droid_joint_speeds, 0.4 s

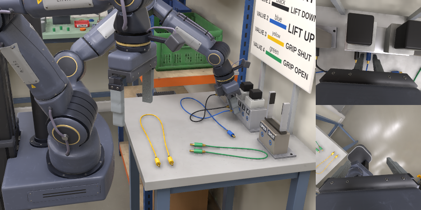R joints 18 -26 -10 97 -22 98 4, 182 -431 330, 0 0 -100, -60 -80 0, 110. L joints -7 52 10 77 -47 44 42, 634 99 48, 35 0 -94, 1 -100 1, 26. Torso joints 537. Base. Camera 66 -1150 663, 20 89 -41, 98 -22 1

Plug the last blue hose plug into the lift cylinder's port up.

[0.00, 0.00, 0.00, 0.00, 0.00, 0.00, 0.00, 0.00, 0.00, -0.12, 0.08, 0.07, 0.04, 0.06, -0.14, 0.77, 0.000, 0.000, 0.000, 0.000]
